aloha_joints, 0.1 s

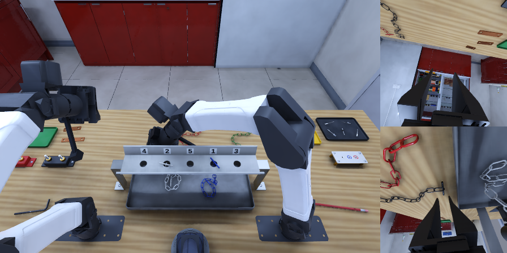R joints 56 25 96 30 77 -30, 300 88 833, 7 51 -86, -100 4 -6, 23. L joints -4 -34 123 43 87 -4, 328 311 993, 75 0 -66, 2 100 1, 47. Head 0 50. Camera -83 0 1441, 64 0 -76, 0 -100 0
[-0.062, -0.601, 2.150, 0.745, 1.520, -0.064, 0.62, 0.979, 0.441, 1.682, 0.522, 1.344, -0.516, 0.30, 0.001, 0.871]

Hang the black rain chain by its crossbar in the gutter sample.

[-0.064, -0.600, 2.152, 0.740, 1.516, -0.062, 0.63, 0.979, 0.472, 1.693, 0.460, 1.357, -0.398, 0.30, 0.001, 0.871]
